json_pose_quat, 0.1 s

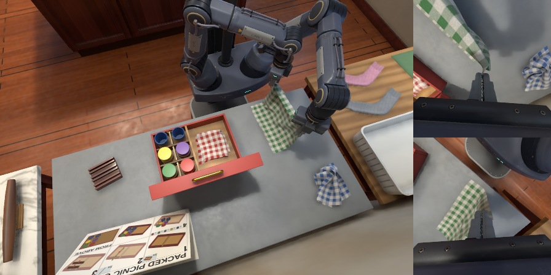R 310 79 990, 0 0 -100, -70 71 0, 2. L 556 79 989, 5 -6 -100, 71 70 -1, 2. Base. Camera 758 -345 1730, -36 10 -93, 30 95 -2
{"right": {"position": [0.310, 0.079, 0.990], "rotation": [0.001, 0.381, -0.925, -0.002], "gripper": 0.002}, "left": {"position": [0.556, 0.079, 0.989], "rotation": [0.034, 0.385, 0.922, -0.021], "gripper": 0.002}, "base": [0.000, 0.000, 0.000]}

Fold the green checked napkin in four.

{"right": {"position": [0.310, 0.099, 0.972], "rotation": [0.000, 0.381, -0.925, -0.003], "gripper": 0.000}, "left": {"position": [0.557, 0.100, 0.970], "rotation": [0.023, 0.385, 0.923, -0.011], "gripper": 0.000}}
